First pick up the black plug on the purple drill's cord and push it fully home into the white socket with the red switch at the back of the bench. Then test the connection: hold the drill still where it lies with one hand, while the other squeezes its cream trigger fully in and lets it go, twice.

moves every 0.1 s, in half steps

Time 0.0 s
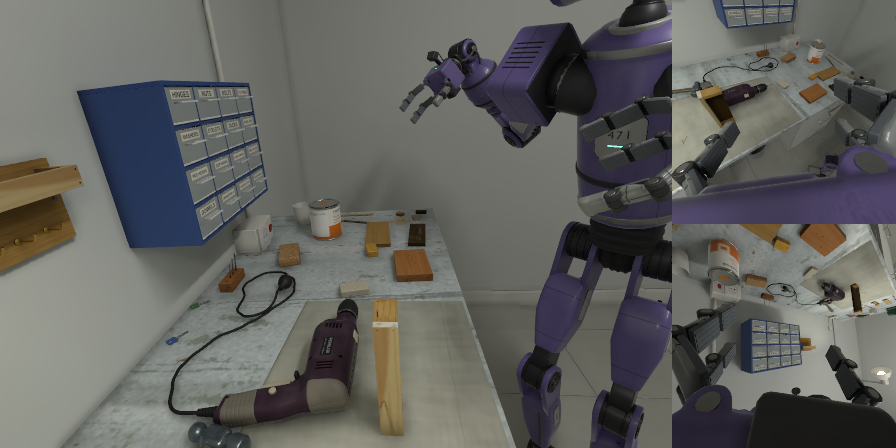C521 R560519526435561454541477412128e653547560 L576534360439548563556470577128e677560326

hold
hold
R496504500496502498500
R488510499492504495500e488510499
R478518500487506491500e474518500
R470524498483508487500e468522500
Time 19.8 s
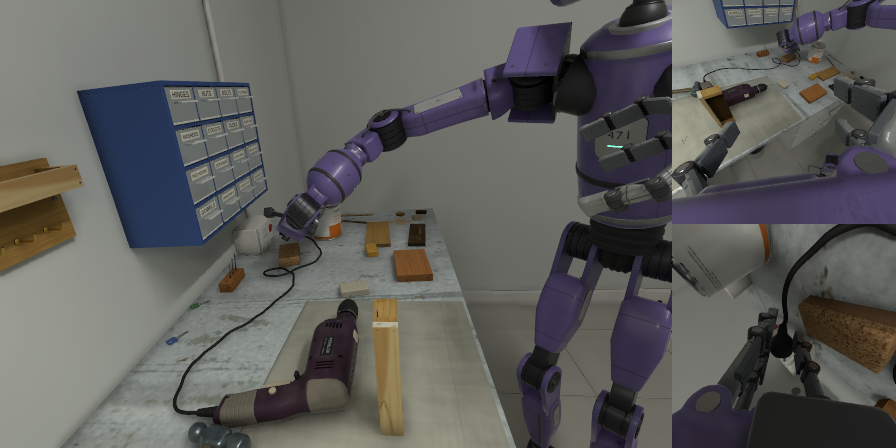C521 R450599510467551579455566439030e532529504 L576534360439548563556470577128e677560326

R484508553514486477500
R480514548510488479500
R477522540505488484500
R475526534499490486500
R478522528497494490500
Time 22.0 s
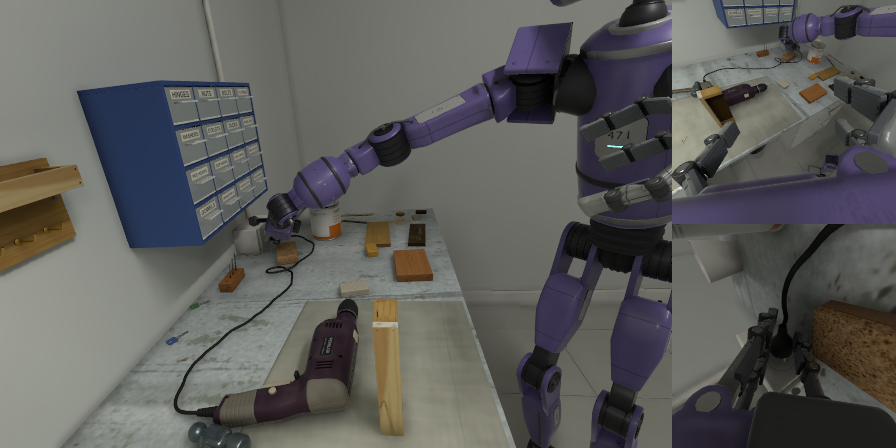C521 R438607524473560575476572435030e531537489 L576534360439548563556470577128e677560326

hold
R498498498504498500500
R496496494508496501500
R493494492508494503500
R491494493506494504500
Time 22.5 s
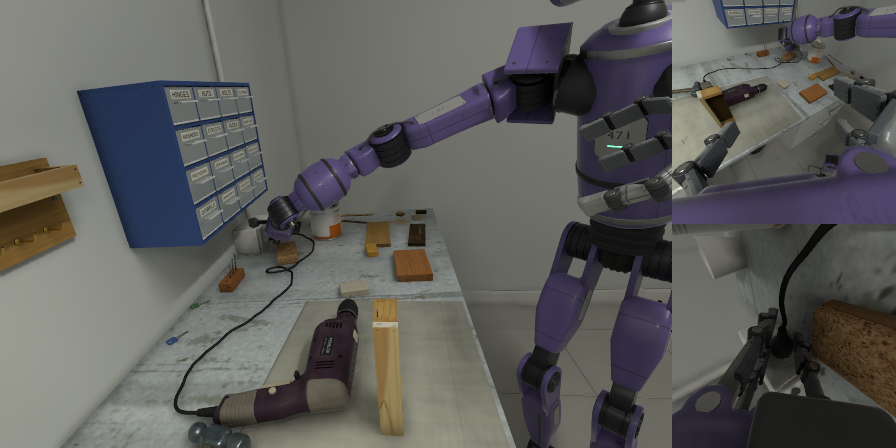C521 R438607523472557577477574437030e531537488 L576534360439548563556470577128e677560326

R492498495504494504500
R490498495504492506500
R488498497
R488498497
R488498497
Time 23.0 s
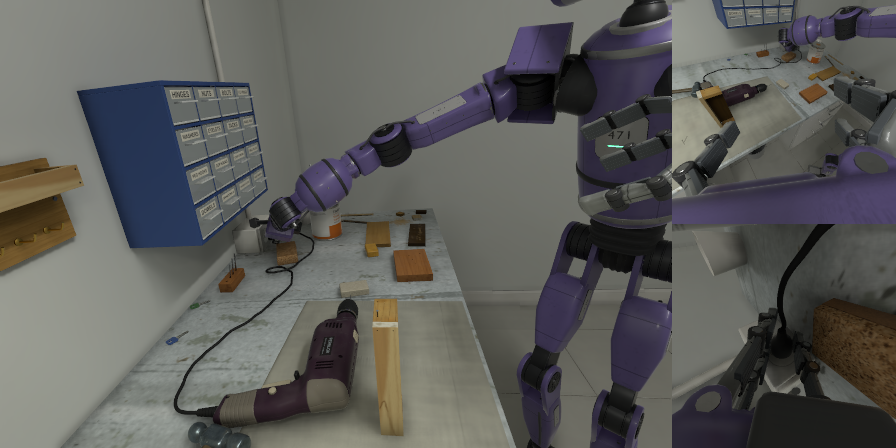C521 R437607523469555577477575437030e531537490 L577534360439548563556470577128e677560326

hold
hold
hold
R492498499504494502500
hold
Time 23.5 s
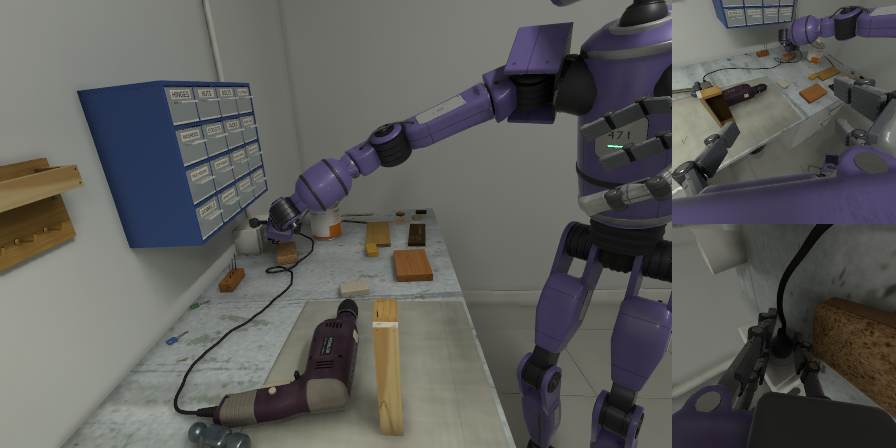C521 R437607523468555577477575438030e531537490 L576534360439548563556470577128e677560326

hold
R490498499
R488498501502496502500
R486498501
R486498501
